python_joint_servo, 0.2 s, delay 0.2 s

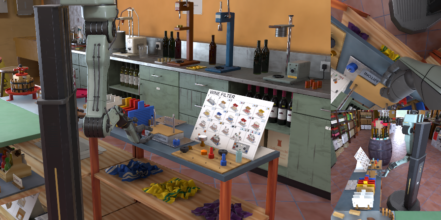R joints -84 -24 113 -35 -54 -125, 271 340 49, 74 67 -10, -10 -4 -99, 12, tips 19 41 148, 31 71 150, 8 72 150, -13 48 79. Torso joints 699. Base. Camera 353 -1784 763, 0 96 -27, 100 0 -1
arm.servo_j([-1.464, -0.426, 1.975, -0.615, -0.950, -2.187])
arm.gripper.move(0.012)
arm.move_thumb(0.019, 0.041, 0.148)
arm.move_index(0.031, 0.071, 0.150)
arm.move_middle(0.008, 0.072, 0.150)
arm.move_ring(-0.013, 0.048, 0.079)
torso.move(0.699)
base.move(0.000, 0.000, 0.000)

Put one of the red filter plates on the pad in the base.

arm.servo_j([-1.548, -0.428, 2.046, -0.597, -1.082, -2.111])
arm.move_index(0.031, 0.072, 0.150)
